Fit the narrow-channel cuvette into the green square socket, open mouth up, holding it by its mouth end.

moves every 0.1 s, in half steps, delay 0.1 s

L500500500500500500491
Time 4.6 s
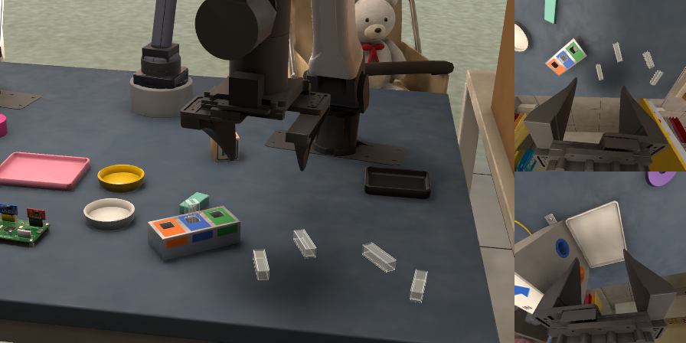C524 R366595502502600502595499470075 L506594458499600501596501471075

L494500501496494500500
L484502504492484501483
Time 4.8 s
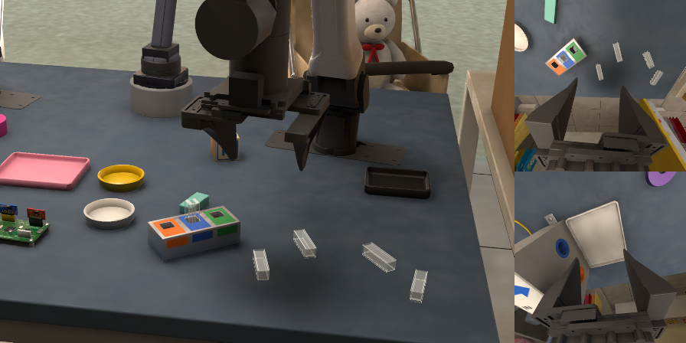C524 R366595502502600502595499470075 L506594458499600501596501471066

L471504509486470502500
L457506513482458500491
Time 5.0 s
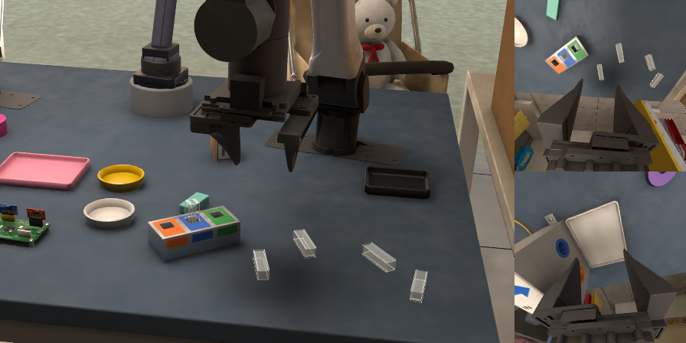C524 R366595502502600502595499470075 L504595458499600499597501478056

L451508513478448500500
L449512514476444501491
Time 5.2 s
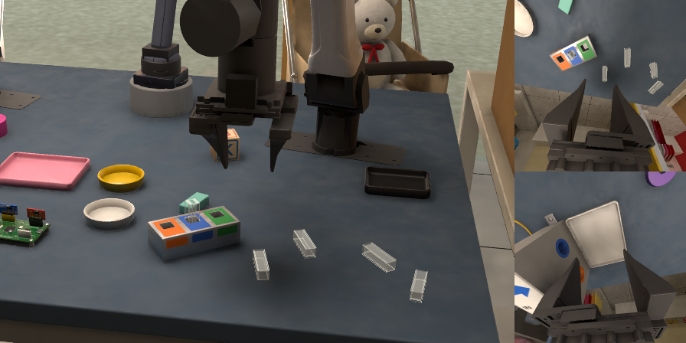C524 R366595502502600502595499470075 L500596460499600494600500493047

L453512513478446498500
L457512513479452496491
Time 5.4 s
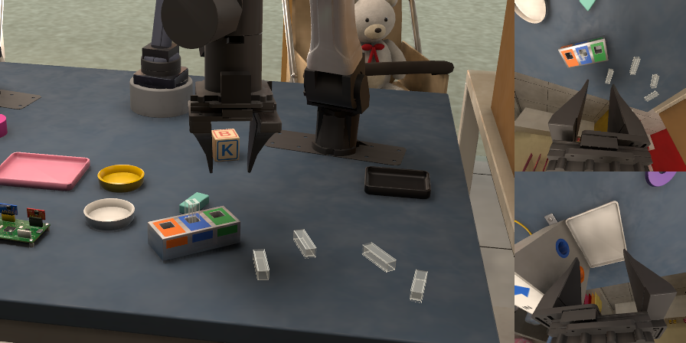C524 R366595502502600502595499470075 L495598461501599487599500513038

L465512510481458496500
L471510509483462496500
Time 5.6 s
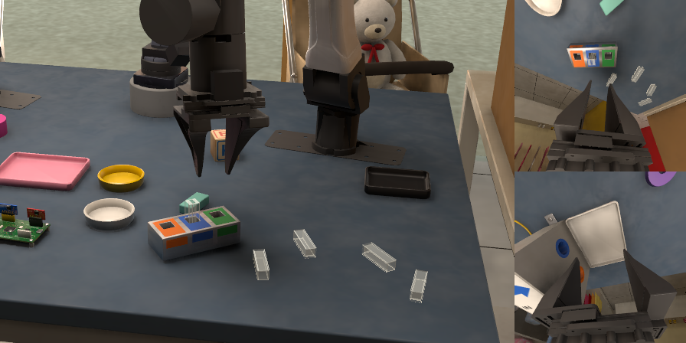C524 R366595502502600502595499470075 L490600463505598482596500528029

L475506507485468496500
L479502506488476497500
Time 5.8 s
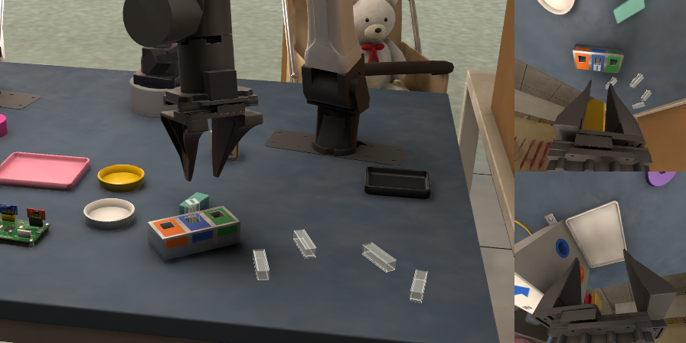C524 R366595502502600502595499470075 L488601464509597479592500540029

L486498504490484499500
L494496501
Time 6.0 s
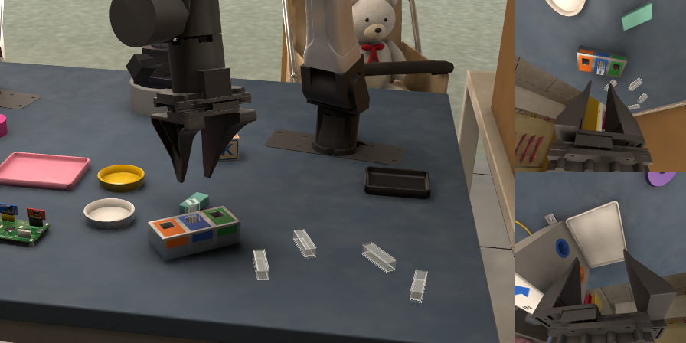C524 R366595502502600502595499470075 L486602464512597477589500546029

hold
hold
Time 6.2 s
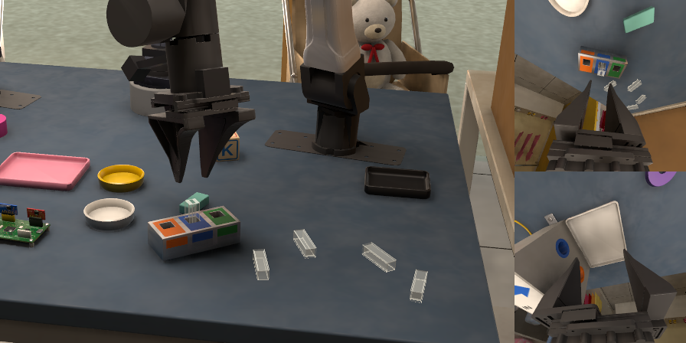C524 R366595502502600502595499470075 L485602465512597477588500548029

L504520500502500502500
L508544499506500501500
L506554499506500501500
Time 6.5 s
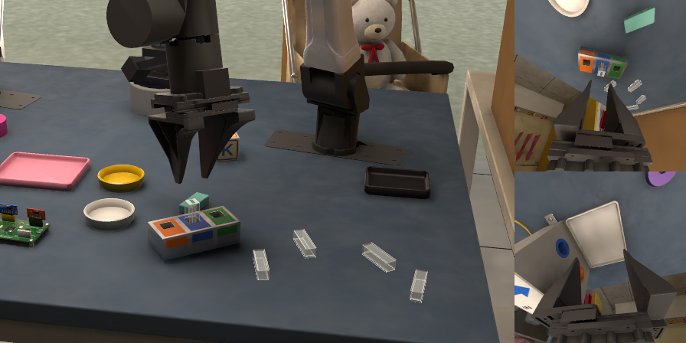C524 R366595502502600502595499470075 L486602464512597477588500548029

L504556498504500502500
L504550502
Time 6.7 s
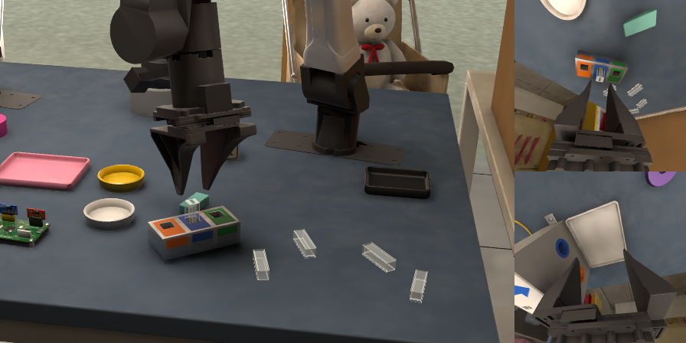C524 R366595502502600502595499470075 L486607464511597479588500548029

L502542504
L502528504
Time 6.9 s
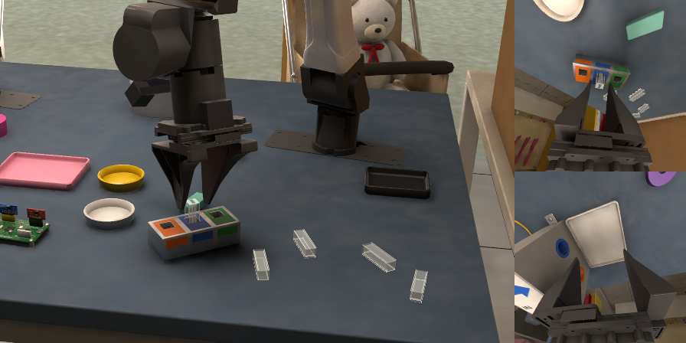C524 R366595502502600502595499470075 L486611464511597479588500548029

hold
hold
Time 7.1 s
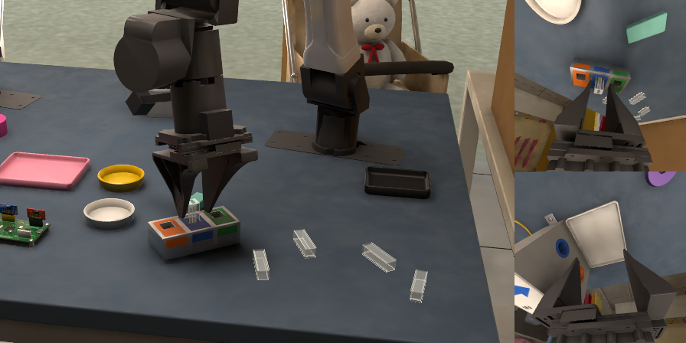C524 R366595502502600502595499470075 L486613464511597479588500548029

hold
L494512505504502500491
L491514507502504502487
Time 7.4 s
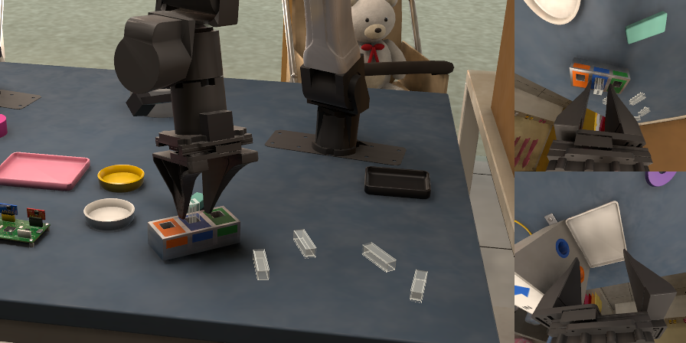C524 R366595502502600502595499470075 L487613464511597479588500548029

L491512505502504502500
hold
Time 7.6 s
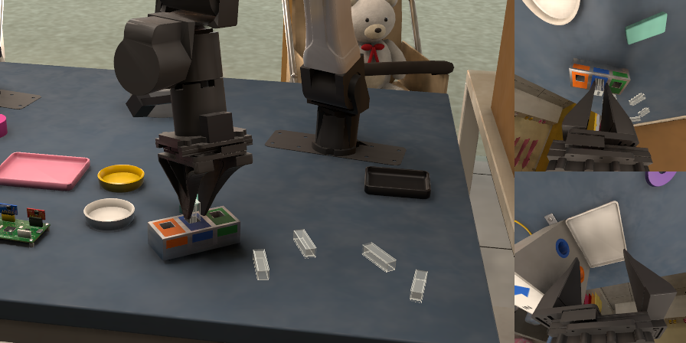C524 R366595502502600502595499470075 L486614465511597479588500547016

L494508505502504500494
hold
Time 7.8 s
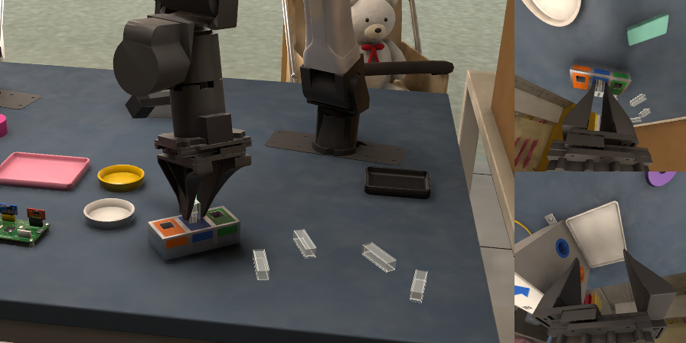C524 R366595502502600502595499470075 L486614465511597479588500547016

L496508504504502500497
hold
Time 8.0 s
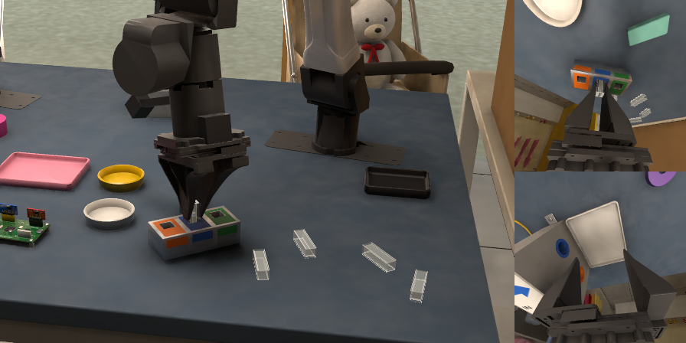C524 R366595502502600502595499470075 L486614464511597479588500547012

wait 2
L498486500500500502500
L499466494496500502500
L499454494496500502500
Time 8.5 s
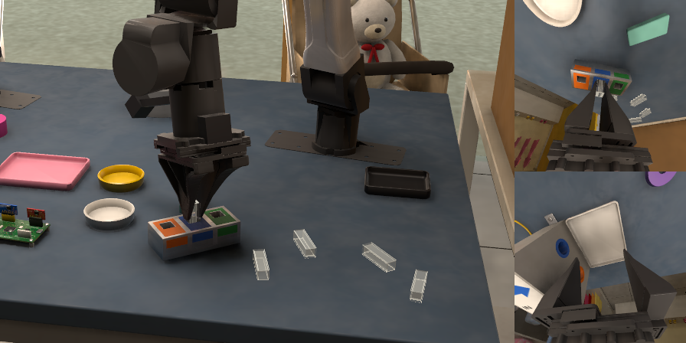C524 R366595502502600502595499470075 L486614464511597479588500547012

L501446494496498504500
L501448494497500506500
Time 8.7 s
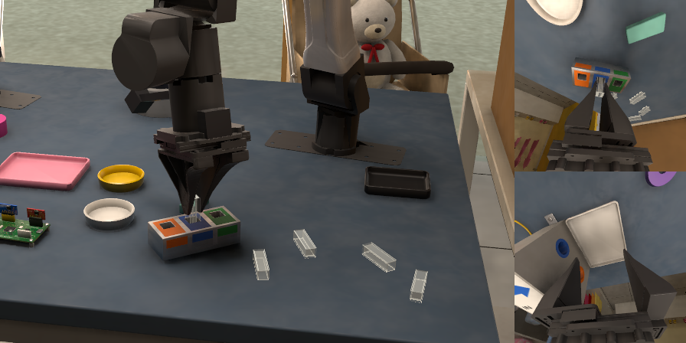C524 R366595502502600502595499470075 L486612464511597479588500547012

L504456498499500510500
L513472505502500516500
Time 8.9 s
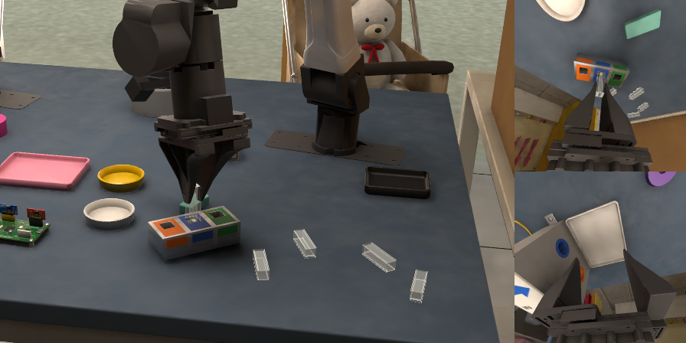C524 R366595502502600502595499470075 L486608464510597479588501548012

L521484512504500522500
L528494517505502526500
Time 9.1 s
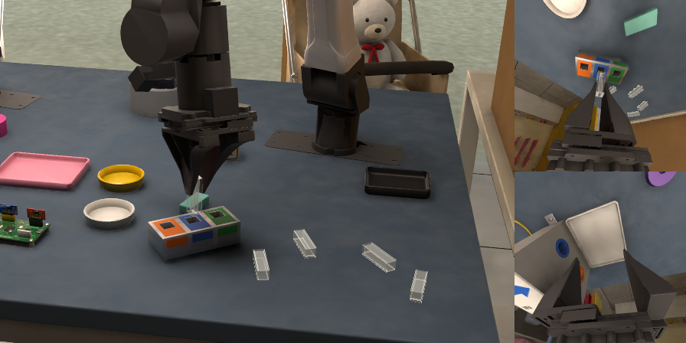C524 R366595502502600502595499470075 L487606464506598480588504548012

L526500517507502527500
L520502514505502524500
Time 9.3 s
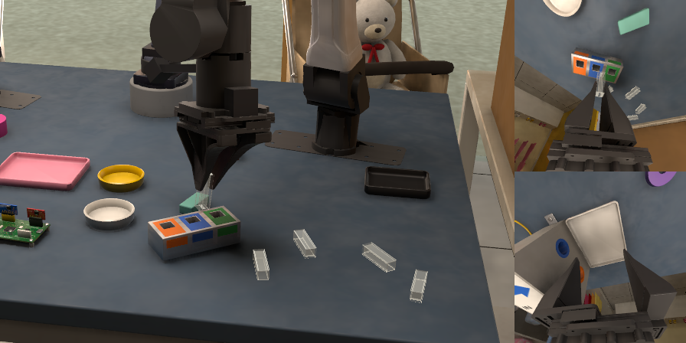C524 R366595502502600502595499470075 L490605466498598482587510548012

L513502509502500518500
hold
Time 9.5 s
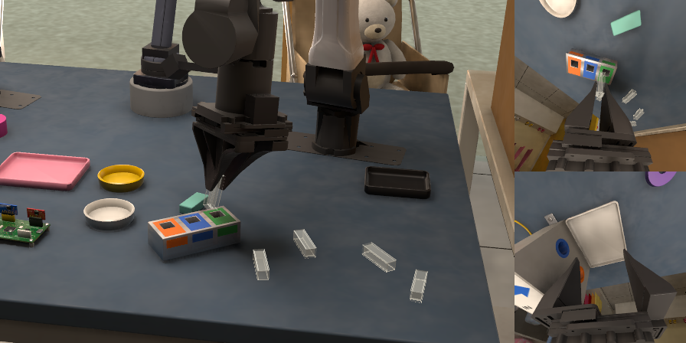C524 R366595502502600502595499470075 L492606467491598485586515549012

L502496500
hold
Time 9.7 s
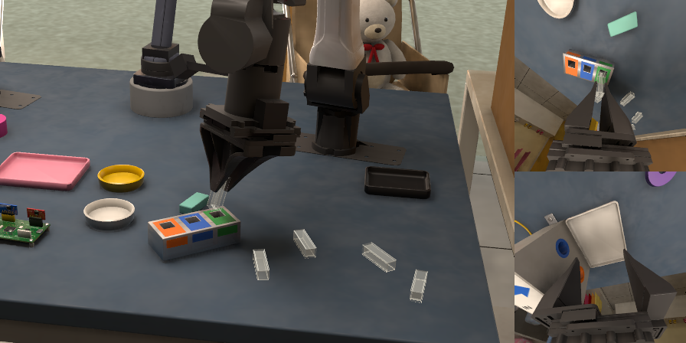C524 R366595502502600502595499470075 L493607468488598486585517549012

hold
L492508503502504502500
L486520504506506499500
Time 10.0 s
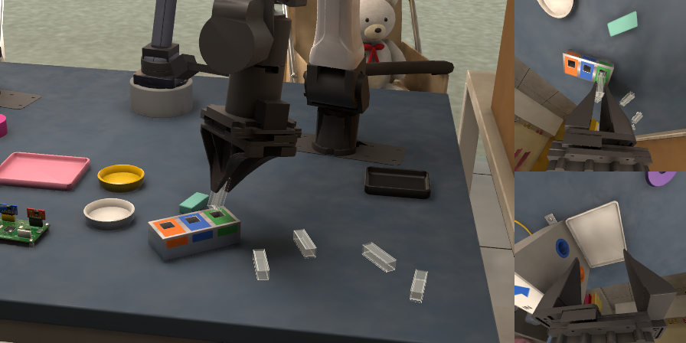C524 R366595502502600502595499470075 L493607468488598486585517549012

L488526503506506499500
L490520499504504500500
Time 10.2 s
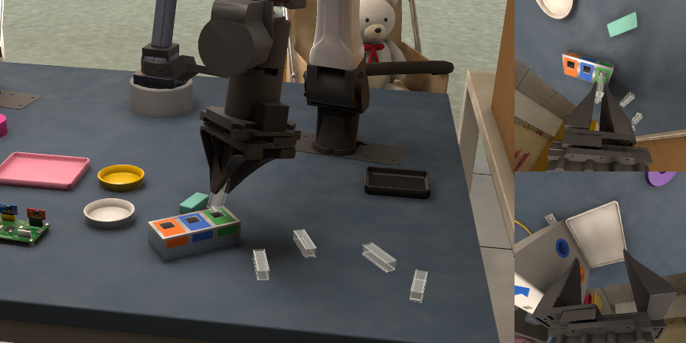C524 R366595502502600502595499470075 L492608468489599488586516549012

L502510496502500502500
L511504493502496502500
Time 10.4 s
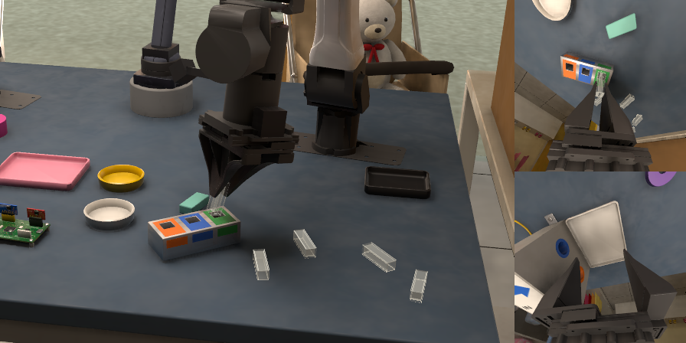C524 R366595502502600502595499470075 L492609468489599488586515548012

L515504494502494502500
L517504494504494500500
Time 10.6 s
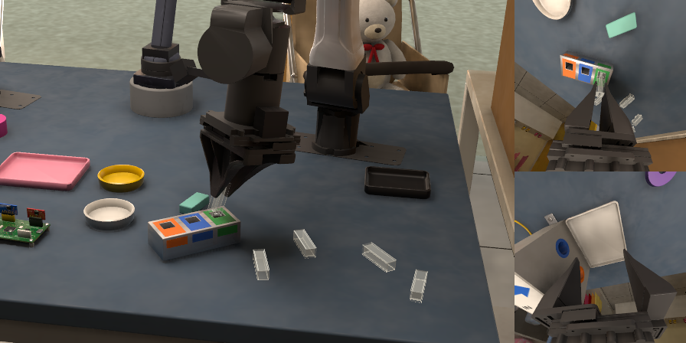C524 R366595502502600502595499470075 L493608468489599488585516550012

L516512498506496499500
L514520500506496495500
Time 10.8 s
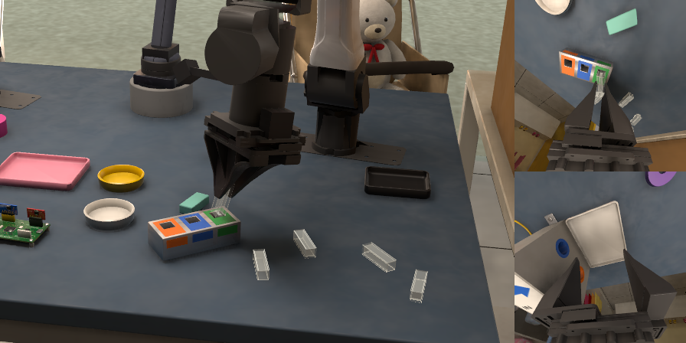C524 R366595502502600502595499470075 L494608467488599489584516551012

L504520502494500487500
L494522505483506476500
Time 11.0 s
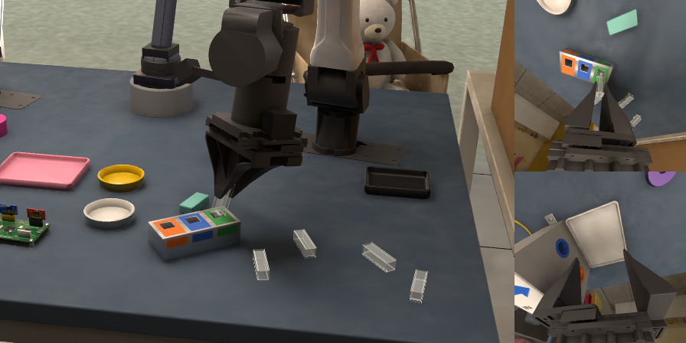C524 R366595502502600502595499470075 L494609467488599489584516552012

L495534507482508468500
L495540507490504467500
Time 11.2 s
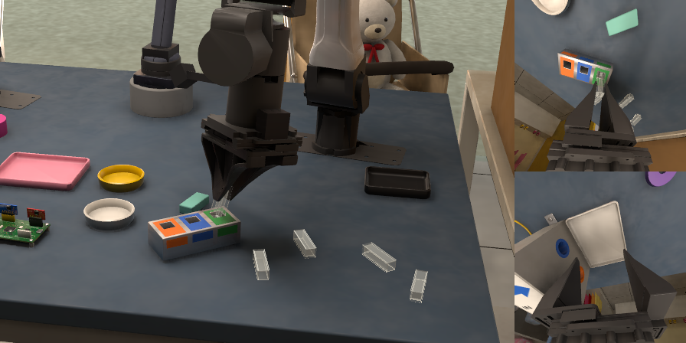C524 R366595502502600502595499470075 L493610468493599485586513549012

L497540506495502474500
L497534506498500482500
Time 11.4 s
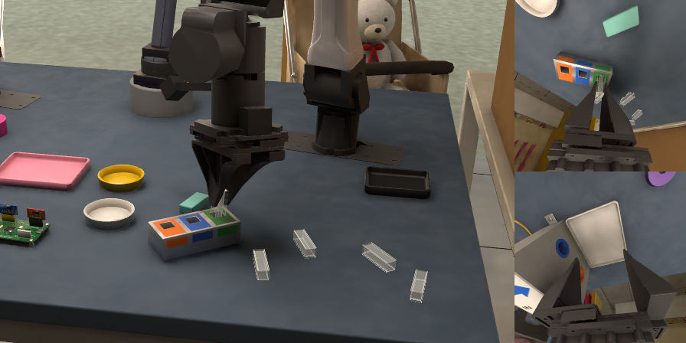C524 R366595502502600502595499470075 L493612468504598481588506547012

L498520504499500490500
hold
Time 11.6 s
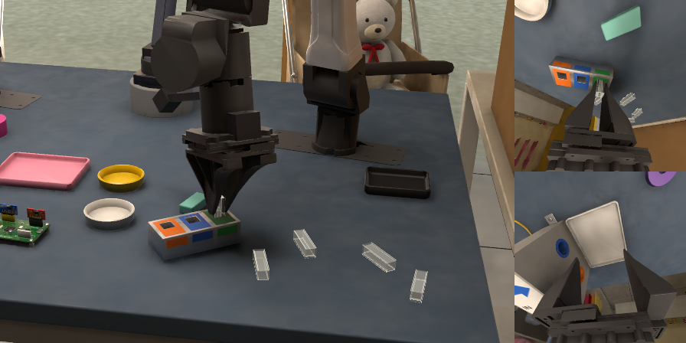C524 R366595502502600502595499470075 L492614468509597479589502546012

hold
L500510502502498500510
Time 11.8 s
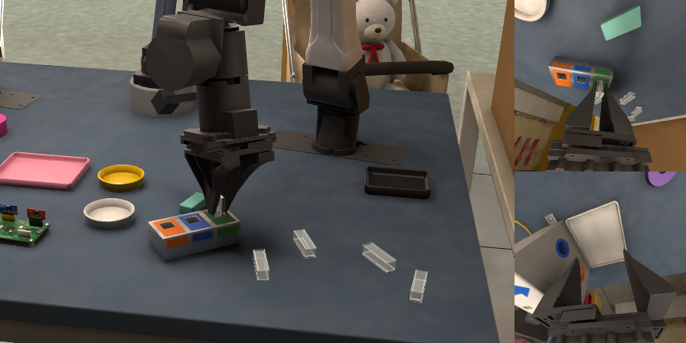C524 R366595502502600502595499470075 L492614468510597478589501546012

L502502500500500500520
L502502502
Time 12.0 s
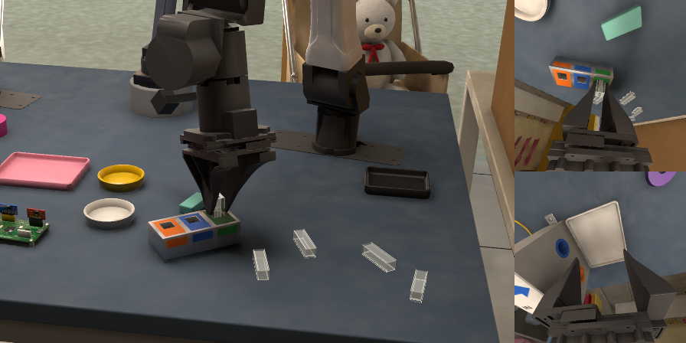C524 R366595502502600503595499470075 L492614468510597478589502546022

L504500504
L504484500500500500500
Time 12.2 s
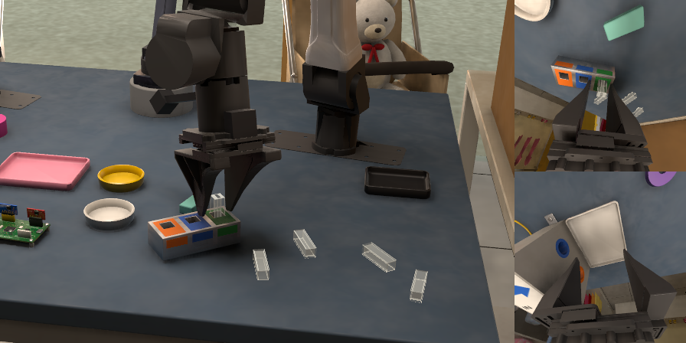C524 R366595502502600502595499470075 L492614468509597477589502546032

L502464500498500500500
L504440496
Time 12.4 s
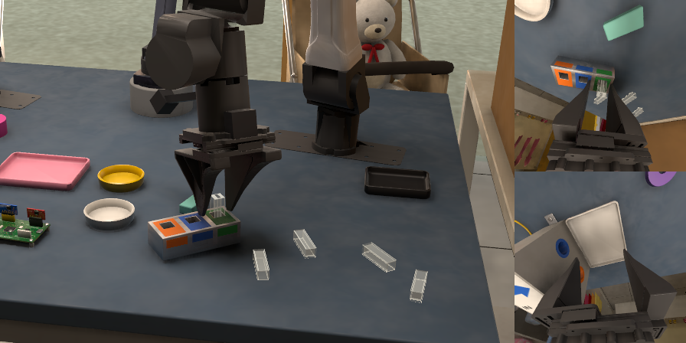C524 R366595502502600502595499470075 L492614468509597478589502546032

L505422491496498500500
L503416492
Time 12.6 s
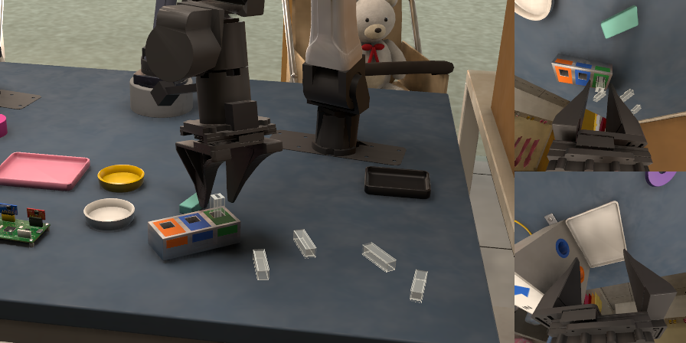C524 R366595502502600502595499470075 L493610468510597479589501546032

L506422495
L506448497496500500500
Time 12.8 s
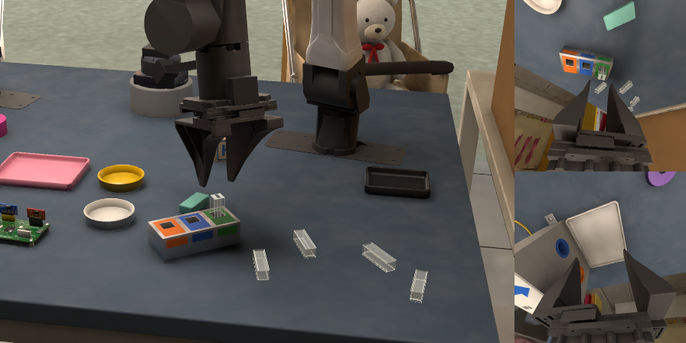C524 R366595502502600502595499470075 L492603468510597478589501547032

hold
L506484497
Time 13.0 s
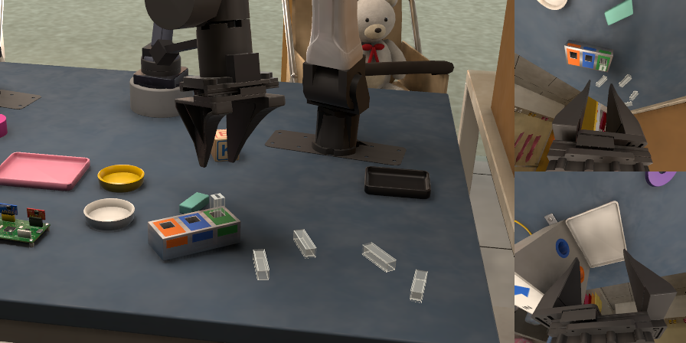C524 R366595502502600502595499470075 L493598468510597478589502546032

hold
hold
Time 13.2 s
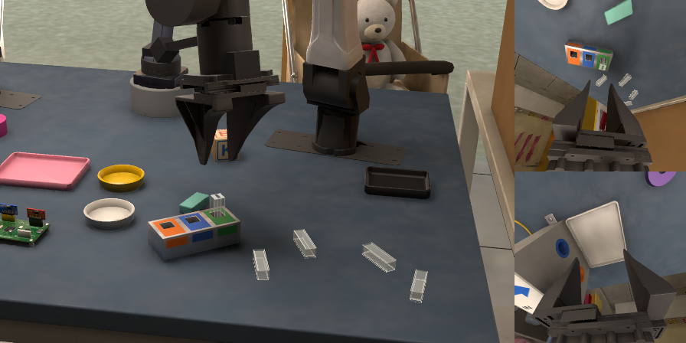C524 R366595502502600502595499470075 L493598468510597478589502546032

L504486498
hold
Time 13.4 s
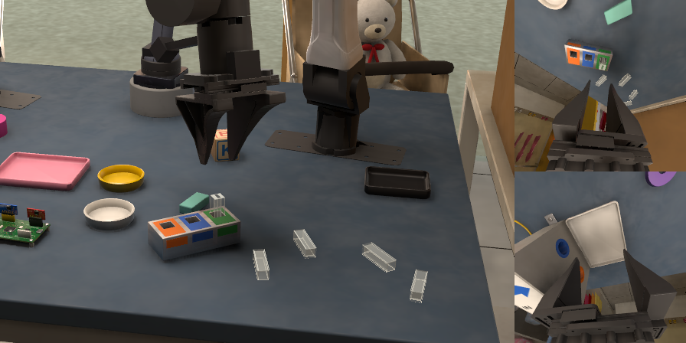C524 R366595502502600502595499470075 L493598468510597478588502547032

hold
hold
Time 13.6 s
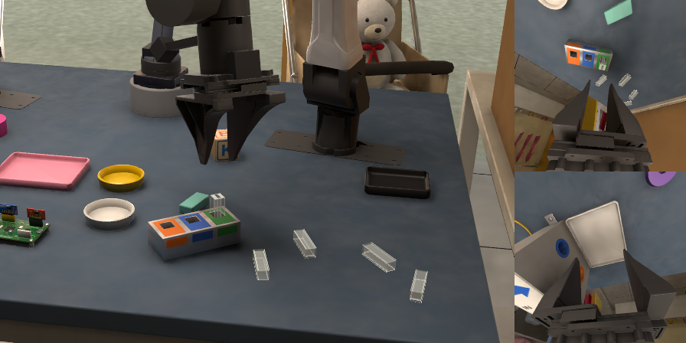C524 R366595502502600502595499470075 L493598468510597478588502547032

hold
hold
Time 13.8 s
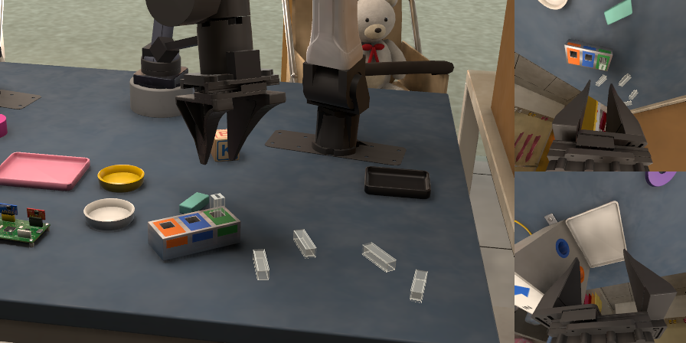C524 R366595502502600502595499470075 L493598468510597478588502547032

done
